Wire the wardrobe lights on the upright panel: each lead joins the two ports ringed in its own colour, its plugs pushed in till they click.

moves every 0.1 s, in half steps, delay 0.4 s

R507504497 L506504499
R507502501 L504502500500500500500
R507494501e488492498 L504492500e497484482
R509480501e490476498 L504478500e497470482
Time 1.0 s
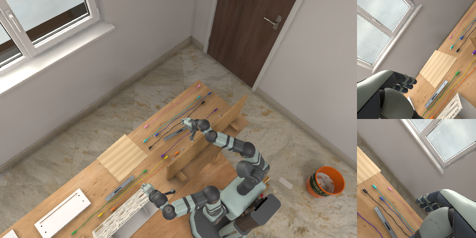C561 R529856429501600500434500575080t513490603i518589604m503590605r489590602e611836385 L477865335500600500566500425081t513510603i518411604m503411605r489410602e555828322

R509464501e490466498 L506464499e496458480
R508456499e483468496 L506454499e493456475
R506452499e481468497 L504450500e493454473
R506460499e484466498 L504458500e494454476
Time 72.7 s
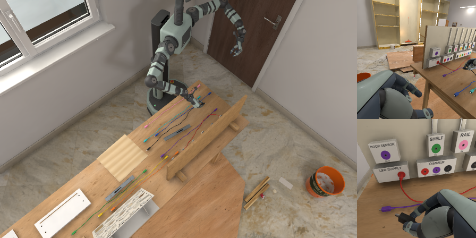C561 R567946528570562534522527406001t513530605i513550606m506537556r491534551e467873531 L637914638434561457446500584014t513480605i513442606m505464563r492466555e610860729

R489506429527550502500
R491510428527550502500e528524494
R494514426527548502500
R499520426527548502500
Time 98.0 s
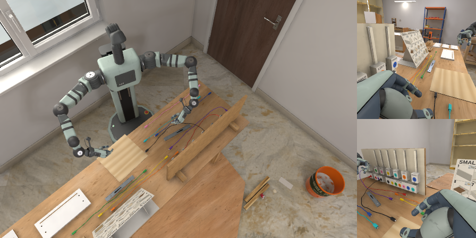C561 R403909417544561565583500444015t513520604i513559605m505537562r492534555e331860461 L510914476421561502503500600014t513480605i513442606m505464563r492466555e539860566

R501542502e504548498 L498544501e500548496
R500536504e504542498 L499536503e501542497
R499522503e504528498 L500522504e501526497
Re505510496
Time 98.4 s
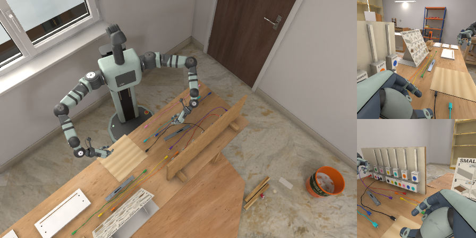C561 R403914417544561565583500444015t513520604i513559605m505537562r492534555e331865461 L510919476421561502503500600014t513480605i513442606m505464563r492466555e539866565

L499500503
hold
hold
hold
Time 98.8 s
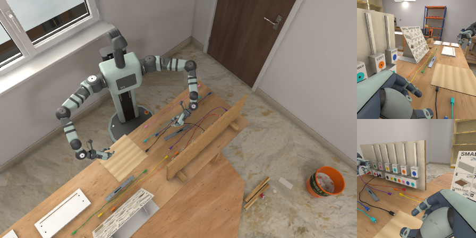C561 R403920417544561565583500444015t513520604i513559605m505537562r492534555e331871461 L510926476421561502503500600014t513480605i513442606m505464563r492466555e539871566

L503506481501480497500
L504516463503460492500
L505526456504450489500
L505534456502450490500
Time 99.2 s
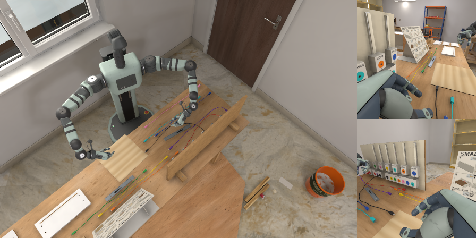C561 R403920417544561565583500444015t513520604i513559605m505537562r492534555e331871461 L510925476421561502503500600014t513480605i513442606m505464563r492466555e539871565

R499500503 L503544457503448492500
L502552460505448491500e499524472
L501562462504448489500e495530463
L502568464504448489500e492536456
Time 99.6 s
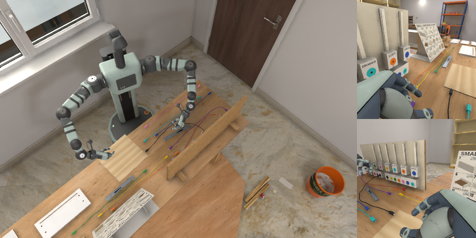C561 R403920417544561565583500444015t513520604i513559605m505537562r492534555e331871461 L511930467427566483476498597015t513480605i513442606m505464563r492466555e539873566

L501572471502454490500e489534448
L502572480501462493500e486534447
L502560488502472495500e487534460
L501538493501482497500
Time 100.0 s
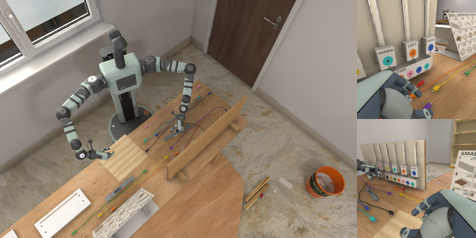C561 R403920417544561565583500444015t513520604i513559605m505537562r492534555e331871461 L512942458442571460442498582015t513480605i513442606m505464563r492466555e538879559

L502520499
R500498504 L501508502499498498500
hold
hold
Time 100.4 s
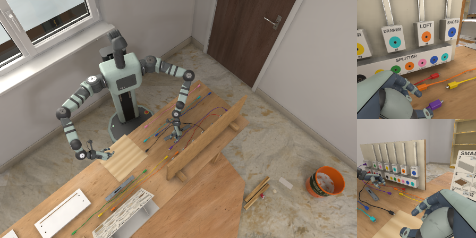C561 R403920417544561565583500444015t513520604i513559605m505537562r492534555e331871461 L513955453456574449424499565015t513480605i513442606m505464563r492466555e536885551

L493516483500504500500t500498500i500501500
L488534466500508500500
L488542466500510500500
L491536478500508500500t500498500i500503500
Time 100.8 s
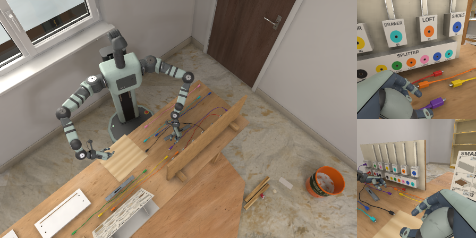C561 R403920417544561565583500444015t513520604i513559605m505537562r492534555e331871461 L514957453458574448422500563015t513480605i513442606m505464563r492466555e535885551

L493528490t500495500i500506500
L497518497500502500500i500506500
L498508501t499495500i500507500
L499504503t499495500i500507500
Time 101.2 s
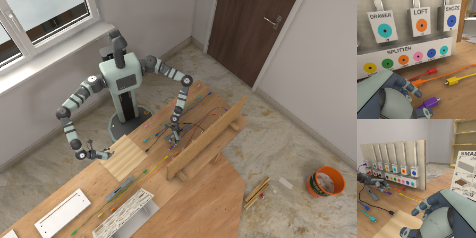C561 R403920417544561565583500444015t513520604i513559605m505537562r492534555e331871461 L512964447455575451426500567012t513478605i513443606m505464563r492466555e532890543

Lt500495500i501507500
Lt500498499i501505499
L500502504t500492497i502509496m500500499r500500499
L500490504t500486495i502515494m500500497r500500497
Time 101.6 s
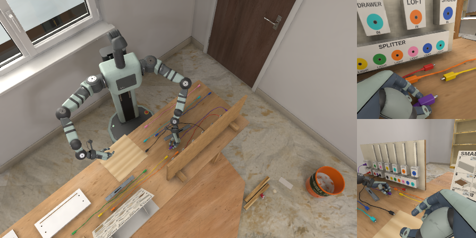C561 R403920417544561565583500444015t513520604i513559605m505537562r492534555e331871461 L511967446454574451427500568005t513474605i513449606m505464563r492466555e531891541

L503474507501498502500t501481493i503518492
L513450514499488507500t501487496i502513495m500500497
L521436524499476513500t501492497i502508497m500500497r500500498
L534434538502464519500r500500498
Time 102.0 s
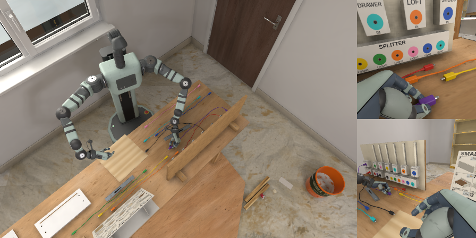C561 R403920417544561565583500444015t513520604i513559605m505537562r492534555e331871461 L511967446454575452427500569002t514473605i514452606m505464562r491466555e531891542

L545442548504456524500i501508497m500500497r500500498e518480553
L553454553503454527500t501491498r500500498e519482559
L559466557503454527500m500500497r500500498e514482553
L562474558502452525500r500499498e511488550
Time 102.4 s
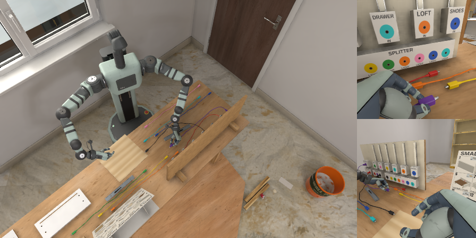C561 R403920417544561565583500444015t513520604i513559605m505537562r492534555e331871461 L514957449455571446420495559002t513472604i514452606m505463559r492466552e535884549

L564480558502452525500m500500498e506492545
L566490559503452527500m500499498r500499499e504492540
L568494558503454527500e504486535
L570498557502454525500e503488532
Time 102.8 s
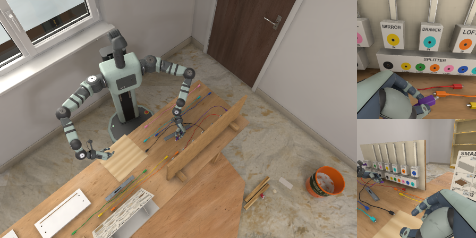C561 R403920417544561565583500444015t513520604i513559605m505537562r492534555e331871461 L525948460463564433407477530002t513472604i513452606m505463556r492466550e538881561

L571502554502452525500e499496524
L572506552503452527500
L573510549503452527500
L576514546502452525500
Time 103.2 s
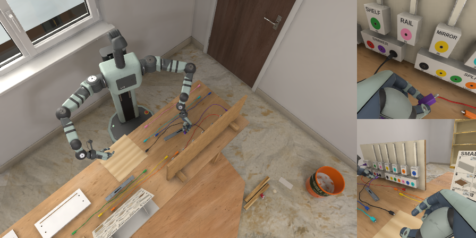C561 R403920417544561565583500444015t513520604i513559605m505537562r492534555e331871461 L540946472476560423409459497003t513472605i513452606m505462554r491465548e539879570

L577518539502452525500t501490497i501509497r500499499
L578522530503452527500t501491497i501508497
L576526520502454525500t501490497i501509497
L565528505502464521500t501489496i502511496
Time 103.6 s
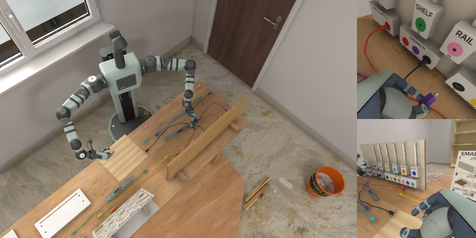C561 R403920417544561565583500444015t513520604i513559605m505537562r492534555e331871461 L555947482492557419425443467003t513472605i513452606m505462553r491465548e539878574

L551526493501476513500t501487496i502513496
L534520488501486506500t501486495i502514495
L521514489t501487496i502513495m500500499
L510506493t501492498i502508497
